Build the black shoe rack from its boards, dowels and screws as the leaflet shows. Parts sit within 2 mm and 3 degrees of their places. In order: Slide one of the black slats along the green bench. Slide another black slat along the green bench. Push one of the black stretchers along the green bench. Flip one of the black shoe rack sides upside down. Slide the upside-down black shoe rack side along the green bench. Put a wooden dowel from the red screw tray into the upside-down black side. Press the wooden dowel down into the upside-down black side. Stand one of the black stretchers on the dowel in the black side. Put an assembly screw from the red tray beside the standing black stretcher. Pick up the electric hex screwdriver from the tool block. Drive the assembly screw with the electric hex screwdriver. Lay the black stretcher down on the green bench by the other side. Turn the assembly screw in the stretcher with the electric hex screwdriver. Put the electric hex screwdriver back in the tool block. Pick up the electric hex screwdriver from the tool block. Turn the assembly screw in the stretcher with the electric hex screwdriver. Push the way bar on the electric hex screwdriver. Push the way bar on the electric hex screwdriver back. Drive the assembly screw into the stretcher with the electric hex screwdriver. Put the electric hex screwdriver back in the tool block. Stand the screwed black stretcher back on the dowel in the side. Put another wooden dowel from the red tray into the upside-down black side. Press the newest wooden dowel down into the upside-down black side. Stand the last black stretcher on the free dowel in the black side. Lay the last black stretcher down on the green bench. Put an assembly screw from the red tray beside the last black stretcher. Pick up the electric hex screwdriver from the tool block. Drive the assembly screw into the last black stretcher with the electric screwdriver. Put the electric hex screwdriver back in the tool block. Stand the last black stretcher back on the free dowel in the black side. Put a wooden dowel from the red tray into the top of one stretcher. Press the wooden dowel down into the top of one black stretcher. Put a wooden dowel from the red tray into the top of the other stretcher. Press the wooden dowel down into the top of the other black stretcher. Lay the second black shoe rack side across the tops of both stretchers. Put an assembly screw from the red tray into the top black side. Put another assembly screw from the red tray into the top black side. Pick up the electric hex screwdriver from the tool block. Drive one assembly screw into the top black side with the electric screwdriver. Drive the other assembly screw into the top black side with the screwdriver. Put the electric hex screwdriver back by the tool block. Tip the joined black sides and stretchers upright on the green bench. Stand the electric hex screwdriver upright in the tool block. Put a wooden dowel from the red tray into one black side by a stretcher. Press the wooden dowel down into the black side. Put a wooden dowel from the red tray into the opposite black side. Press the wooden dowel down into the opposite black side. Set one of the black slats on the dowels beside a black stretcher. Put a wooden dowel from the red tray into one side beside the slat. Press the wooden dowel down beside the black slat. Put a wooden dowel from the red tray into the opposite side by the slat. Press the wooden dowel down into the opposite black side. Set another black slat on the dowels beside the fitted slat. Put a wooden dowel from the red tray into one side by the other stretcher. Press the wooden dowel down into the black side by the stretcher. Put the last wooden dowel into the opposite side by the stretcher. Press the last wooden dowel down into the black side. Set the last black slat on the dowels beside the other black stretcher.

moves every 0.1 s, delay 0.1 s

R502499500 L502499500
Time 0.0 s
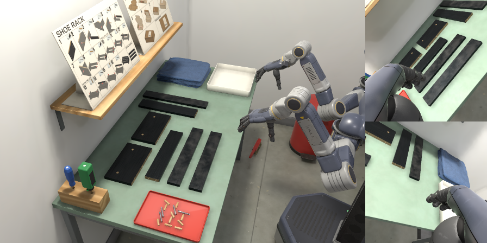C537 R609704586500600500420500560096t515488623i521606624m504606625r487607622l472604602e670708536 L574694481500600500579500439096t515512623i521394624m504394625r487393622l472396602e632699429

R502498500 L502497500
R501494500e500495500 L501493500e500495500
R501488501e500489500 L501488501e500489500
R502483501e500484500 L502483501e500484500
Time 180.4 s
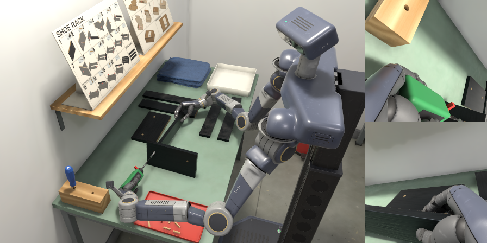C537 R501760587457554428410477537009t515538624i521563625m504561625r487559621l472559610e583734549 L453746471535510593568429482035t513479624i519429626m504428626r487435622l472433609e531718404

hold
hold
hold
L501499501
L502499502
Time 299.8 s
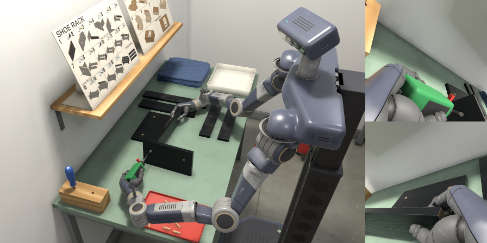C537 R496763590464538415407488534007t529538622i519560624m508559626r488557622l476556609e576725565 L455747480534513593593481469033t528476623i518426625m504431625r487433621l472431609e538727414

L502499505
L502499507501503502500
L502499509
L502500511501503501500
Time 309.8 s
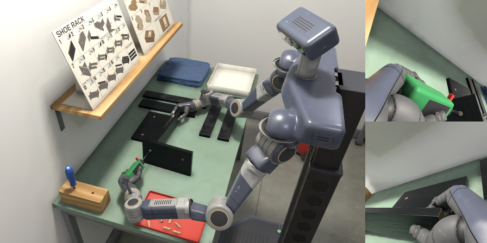C537 R496763590463538415407485534007t528537622i519560624m508559626r488556622l475555609e576725564 L454747483539512591588466467033t528476623i518426625m504430625r487433621l472431609e534724413

R502505490500500501500 L504498503495501487500t498453476m500514495e492491493
R502504490500499501500 L504498503495500486500
R501502491500499501500 L505498504495500487500
R501502492500500500500 L505498504497501492500t502453476
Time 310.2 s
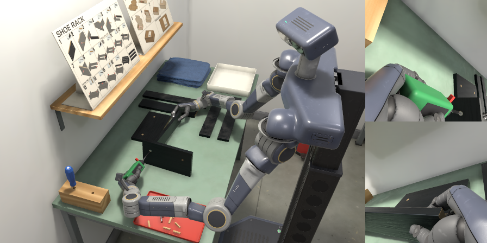C537 R497763590461538416408480534007t528537622i519560624m507558626r488555621l474554609e577727562 L454747483540512591580447472034t524476624i519425625m504429625r487433621l472431609e532721410

L505499505499501497500
L505499505t506453475m501517494
hold
L504499504
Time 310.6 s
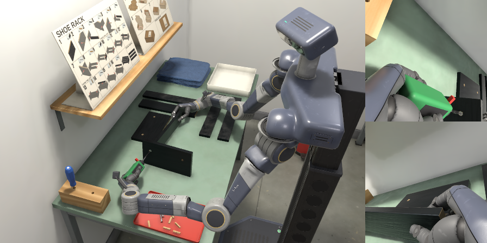C537 R497763589460538416408479534006t528537622i518560624m507558626r488554621l473554609e577727561 L454747482540512591577441474034t522476624i519425625m504428625r487433621l472431609e531721409

L502499500t506453475
L500498494
L495495485499502500500
L490491477497503502500t506453475
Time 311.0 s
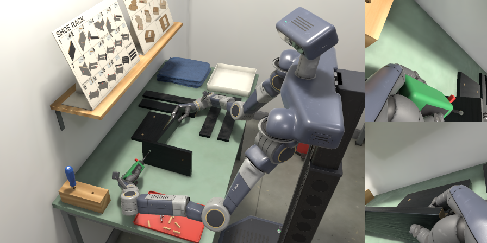C537 R497763588461537416408479534006t528538622i518560624m507558626r488554621l474554609e577727561 L454747481540512591577441474034t524476624i520425625m504428625r487433621l472431609e530720409

L487486478493503506500
L490484487489505509500
L492482492487507511500
L492482492486507511500
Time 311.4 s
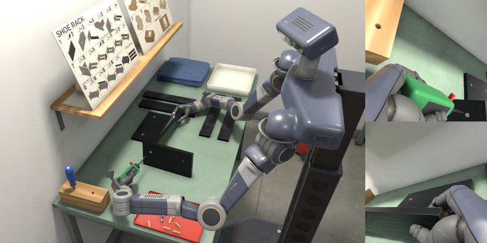C537 R497763588461537416408479533006t528537622i518560624m507558626r488555622l474554609e577727561 L449742473544525586580445475033t529476623i519426625m504430625r487433621l472431609e525714407

R501502500 L492482492487506511500e487480492
L492483492487506511500t502453475m500513495e489480493
L492482493487506512500e489481495
L492482494487506512500e490481496
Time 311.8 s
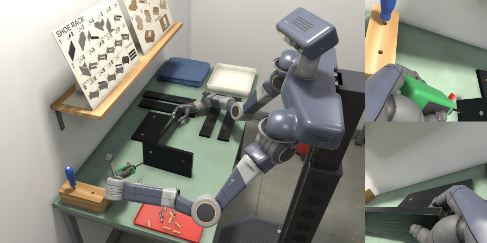C537 R497763588461537416408479533006t528537622i518560624m507558626r488555621l474554609e577727561 L445736469546549574586454477033t529475623i519426625m504430625r487433621l472431609e520706403

L493483493487506512500
L493482492487507511500
L493482493487507511500
Rm498482491l498500500 L493483494487506511500
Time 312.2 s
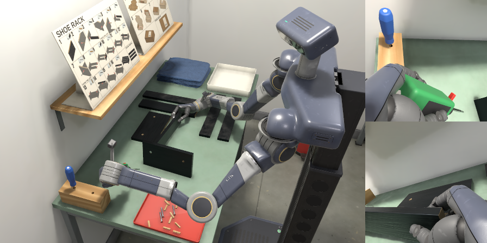C537 R497763588461537416408479533006t528537622i518560624m507558626r488555621l474554609e577727561 L442730465542570558591465476032t530475623i519426625m504431625r487433621l472431609e517698401

L493483493487506512500
L493483493487507512500
L494483493487506511500
L494483494487506511500
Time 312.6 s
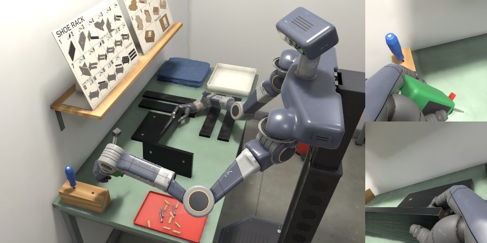C537 R497763588461537416408479533006t528537622i519560624m508558626r488555621l474554609e577727561 L438723461532587538593477473032t530475623i520426625m504431625r487433621l472431609e514691400

L494483493488507511500e495482497
L494483493488507511500
L494484493487506512500
L491485495487506512500
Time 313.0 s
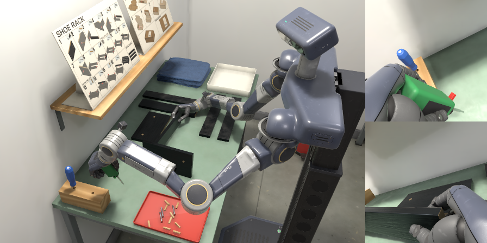C537 R497763588461537416408479533006t528537622i519560624m508558626r488555621l474554608e577727561 L434717457520596518594487467032t531475623i520426625m504431625r487433621l472431609e512684398

L481488500488506510500t497457478i500531490
L469491505490505509500
L464498509494503506500t492459479
L465502512
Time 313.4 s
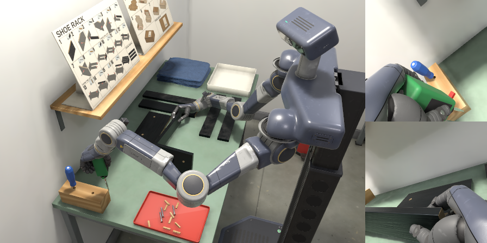C537 R497763588461537416408479533006t528537622i519560624m508558626r488555621l474554608e577727561 L424713456505600499592495461028t538472622i517426625m503432624r487433621l472431609e508678403

L474503510
L484501507t491459479i503530491
Rl497501501 L493499503
hold
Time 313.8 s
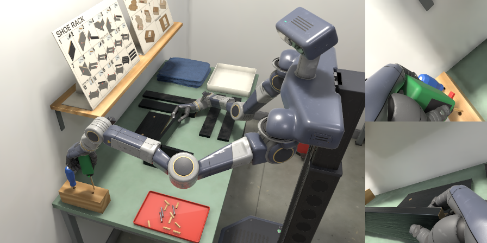C537 R497763588461537416408479533006t528537622i519560624m508558626r488555621l474554608e577727561 L412714460503600497591496460028t538472622i516426625m503432624r487433621l472431609e503675416

Lt490458479
hold
Rl497502501
hold
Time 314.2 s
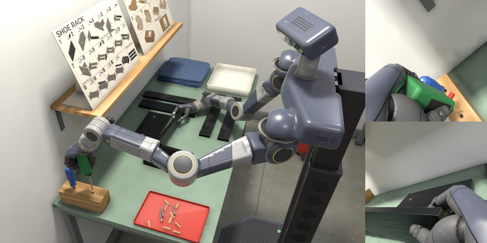C537 R497763588461538416408479533006t528537622i519560624m508558626r488555621l474554609e577727561 L411714460503600497592496460028t536472622i517426625m503432624r487433621l472431609e503675417

Lt489458479i503531490m502512495
hold
L502498500
hold
hold
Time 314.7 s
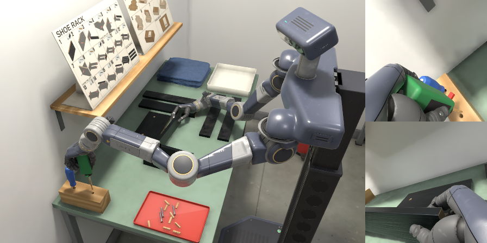C537 R497763588461537416408479533006t528537622i519560624m508558626r488555622l474555609e577727561 L412714460503600497592496460029t535472622i516426625m503431624r487433621l472431609e503675417

Lt489458479m502513495
L502498500499502500500
L501498500499505500500
L501497500500508500500t488458479
L501497498499512500500
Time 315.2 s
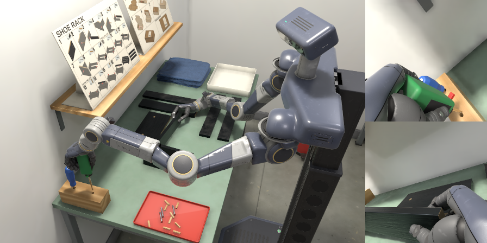C537 R497763588461538416408479533006t528537622i519560624m508558626r488555622l474555609e577727561 L411714460503600496590496457029t535472622i516426625m503431624r487433621l472431609e503674417

L501498498499514500500
L500498498499513500500
L501497499499510500500
L501497499500507500500t487458479
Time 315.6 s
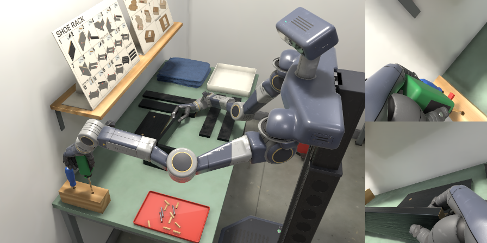C537 R497763588461538416408479533006t528537622i519560624m508558626r488555622l474555609e577727561 L411714459502600494580495441029t534473622i516426625m503431624r487433621l472431609e502673420

hold
L502498500500501500500
hold
hold
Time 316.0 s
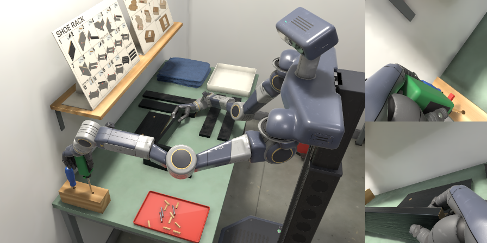C537 R497763588461537416408479533006t528537622i519560624m508558626r488555621l474555609e577727561 L411714459502600494576494435030t532473623i516425625m503430624r487433621l472431609e502672422

hold
L503501501500498501500
L503504501501497501500e502504494
L503507500e501504497
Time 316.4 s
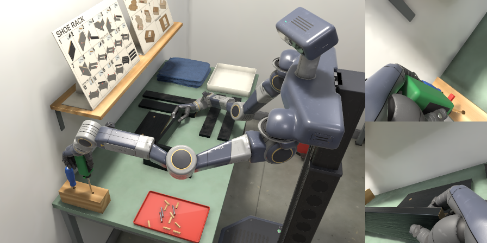C537 R497763588461537416408479533006t528537622i519560624m508558626r488555621l474555609e577727561 L411714459502600494577495436031t531473623i516425625m503429624r487433621l472431609e502673421

L502507500501499500500e502503499
L502508501
L502508500
L502504500
